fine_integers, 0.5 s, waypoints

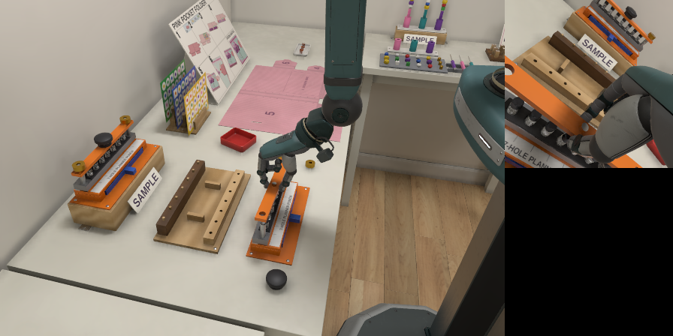R 475 -55 902, 4 4 -100, 97 -24 3, 9, tips 16 29 124, 17 62 126, 7 45 63. Base. Camera 469 657 1486, 6 -79 -60, -100 -8 0
47480,-5517,90188,-24645,-19355,-943,932,1568,2909,12448,1699,6196,12593,675,4486,6303,0,0,0

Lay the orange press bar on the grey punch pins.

47541,-5527,88911,-24685,-19261,-999,0,1866,5109,11740,1918,4052,11760,675,4441,6327,-4,0,-1
